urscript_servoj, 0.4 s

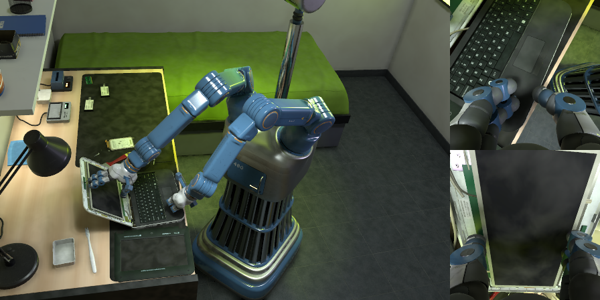R joints -26 67 -55 90 8 5 37, 638 -313 104, 50 -42 -76, 59 -48 65, 113, tips 0 -68 118, 15 68 119, -16 68 119. L joints -27 67 -19 86 51 41 -35, 495 -105 50, -8 -54 -84, -98 20 -3, 19, tips 0 22 116, 15 -20 117, -15 -19 117. Torso joints 137. Camera 1386 570 1324, -65 -37 -67, -56 82 9
servoj([-0.4595, 1.1667, -0.9524, 1.5664, 0.1418, 0.0800, 0.6537]) # right
rq_move(3) # right
set_thumb([0.000, -0.068, 0.118]) # right
set_index([0.015, 0.068, 0.119]) # right
set_middle([-0.016, 0.068, 0.119]) # right
servoj([-0.4682, 1.1724, -0.3307, 1.4925, 0.8949, 0.7201, -0.6136]) # left
rq_move(213) # left
set_thumb([0.000, 0.022, 0.116]) # left
set_index([0.015, -0.020, 0.117]) # left
set_middle([-0.015, -0.019, 0.117]) # left
set_torso([0.137])

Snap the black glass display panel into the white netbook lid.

servoj([-0.4567, 1.1691, -0.9517, 1.5584, 0.1423, 0.0848, 0.6543]) # right
rq_move(19) # right
set_thumb([0.000, -0.064, 0.119]) # right
set_index([0.015, 0.064, 0.119]) # right
set_middle([-0.016, 0.064, 0.119]) # right
servoj([-0.4584, 1.2040, -0.3327, 1.4735, 0.8899, 0.7365, -0.6001]) # left
rq_move(201) # left
set_index([0.015, -0.020, 0.118]) # left
set_middle([-0.037, -0.029, 0.118]) # left
